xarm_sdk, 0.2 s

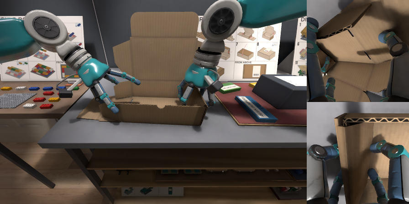R 451 -122 28, 1 7 -100, 75 66 5, 55, tips 0 -34 123, 34 0 123, 0 34 123, -34 0 123. L 466 108 47, 2 -59 -80, -14 79 -59, 112, tips 0 51 126, 79 0 120, 0 -74 123, -74 0 122. Base. Head 0 36. Camera 163 -1 240, 81 0 -58, 0 -100 0
right.set_servo_cartesian([451.0, -121.8, 27.8, 177.3, -2.6, 131.9])
right.set_gripper_position(368)
right.move_thumb(0.0, -34.0, 123.5)
right.move_index(34.2, 0.0, 122.9)
right.move_middle(0.0, 34.0, 123.1)
right.move_ring(-34.0, 0.0, 123.3)
left.set_servo_cartesian([465.8, 108.3, 47.1, -143.7, -3.9, -172.8])
left.set_gripper_position(756)
left.move_thumb(0.0, 51.2, 126.5)
left.move_index(78.7, 0.0, 120.2)
left.move_middle(0.0, -74.3, 122.5)
left.move_ring(-74.5, 0.0, 122.2)
base.move(0.0, 0.0, 0.0)
head.move(0.1, 35.5)

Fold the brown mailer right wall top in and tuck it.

right.set_servo_cartesian([452.5, -123.3, 26.5, 177.4, -2.6, 131.9])
right.set_gripper_position(310)
right.move_thumb(0.0, -30.2, 123.5)
right.move_index(32.6, 0.0, 122.4)
right.move_middle(0.0, 30.8, 123.1)
right.move_ring(-33.8, 0.0, 123.4)
left.set_servo_cartesian([464.3, 111.3, 31.0, -143.4, -4.7, -172.4])
left.set_gripper_position(850)
left.move_thumb(0.0, 73.8, 121.9)
left.move_index(73.0, 0.0, 122.1)
left.move_middle(0.0, -74.2, 122.6)
left.move_ring(-73.1, 0.0, 122.8)
base.move(0.2, 0.0, 0.0)
